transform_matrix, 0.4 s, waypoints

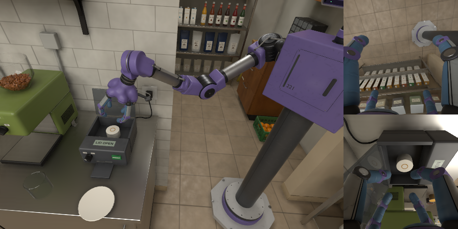R 799 -450 181, 33 -25 -91, 94 18 29, 72, tips 0 -46 179, 46 0 178, 0 46 178, -46 0 179. L 329 364 432, 0 0 -100, 0 -100 0, 195, tips 0 110 179, 110 0 179, 0 -110 179, -110 0 179. Camera 965 218 710, -46 -62 -63, -83 56 5
right matrix: -0.088 0.939 0.332 0.799 0.952 0.177 -0.248 -0.450 -0.292 0.294 -0.910 0.181; gripper: 0.072; thumb: 0.000 -0.046 0.179; index: 0.046 0.000 0.178; middle: 0.000 0.046 0.178; ring: -0.046 0.000 0.179
left matrix: 1.000 0.000 0.000 0.329 0.000 -1.000 -0.001 0.364 0.000 0.001 -1.000 0.432; gripper: 0.195; thumb: 0.000 0.110 0.179; index: 0.110 0.000 0.179; middle: 0.000 -0.110 0.179; ring: -0.110 0.000 0.179

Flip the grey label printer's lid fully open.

right matrix: -0.092 0.938 0.334 0.811 0.952 0.181 -0.246 -0.447 -0.291 0.295 -0.910 0.144; index: 0.045 0.000 0.178; middle: 0.000 0.046 0.179
left matrix: 1.000 0.000 0.000 0.329 0.000 -1.000 -0.001 0.363 0.000 0.001 -1.000 0.432
